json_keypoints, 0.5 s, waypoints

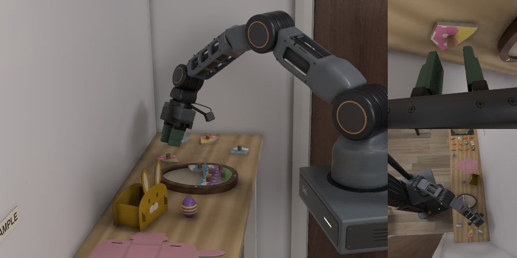R 467 -424 61, 33 16 -93, -43 90 1, 30. Base. Camera 617 1336 690, -12 -94 -32, -99 13 -3
{"arm": {"points": [428.3, -443.3, 172.9, 478.2, -446.6, 60.9, 456.6, -401.0, 61.3]}, "base": [0.0, 0.0, 0.000]}

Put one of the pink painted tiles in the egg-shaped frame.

{"arm": {"points": [435.2, -439.5, 149.1, 485.5, -443.7, 37.4, 464.3, -397.9, 37.5]}, "base": [-0.1, 0.0, 0.000]}
